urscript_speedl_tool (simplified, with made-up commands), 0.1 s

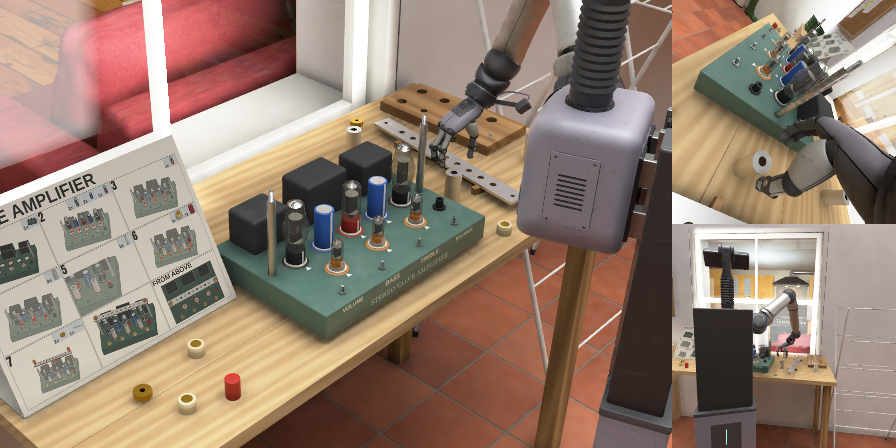R 254 981 1778, 0 100 0, -89 0 -46, 56, tips 12 5 104, 20 73 105, 5 73 106, -8 34 55. Base. Camera 1080, 1 54 84, 100 -2 0

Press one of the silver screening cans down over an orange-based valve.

speedl(in_tool([0.000, 0.000, 0.000, 0.00, 0.00, 0.00]), a=5)
rq_move(77)
set_thumb([0.000, 0.000, 0.000])
set_index([0.000, 0.000, 0.000])
set_middle([0.000, 0.000, 0.000])
set_ring([0.000, 0.000, 0.000])
set_base([0.000, 0.000, 0.00])
